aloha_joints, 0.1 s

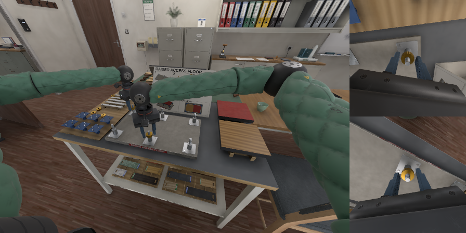R joints 100 6 -94 113 -83 83 68, 513 229 52, -1 0 -100, -61 79 0, 40. L joints 106 66 -106 109 95 -87 -69, 719 422 50, -1 0 -100, 93 -36 -1, 40. Torso joints 521. Base. Camera 147 24 455, 78 17 -60, 21 -98 0
[1.850, 1.153, -1.845, 1.902, 1.667, -1.521, -1.212, 0.36, 1.740, 0.107, -1.646, 1.968, -1.441, 1.454, 1.194, 0.37, 0.521, 0.000, 0.000, 0.000]

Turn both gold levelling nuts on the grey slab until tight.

[1.860, 1.153, -1.857, 1.901, 1.674, -1.514, -0.727, 0.36, 1.724, 0.107, -1.632, 1.968, -1.451, 1.475, 0.708, 0.37, 0.521, 0.000, 0.000, 0.000]
